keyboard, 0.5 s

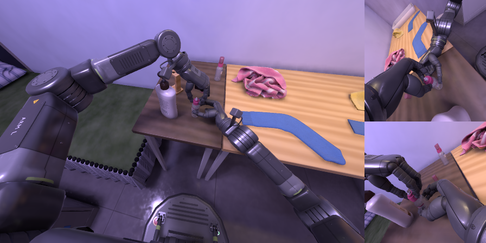R 54 406 362, -89 26 38, 40 -1 92, 29, tips 15 22 124, 24 65 125, 6 66 125, -10 43 56, -22 42 51. L 49 359 363, -1 100 1, -99 -1 16, 16, tips 17 -29 124, 24 -63 126, 6 -58 124, -10 -43 56, -22 -41 51. Base. Camera 459, -2 81 58, 100 3 0

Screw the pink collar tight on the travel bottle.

R> d1 x15 index 0 1 1 L> d1 e25 x16 thumb -3 0 0 index 0 1 0 middle 0 -2 1
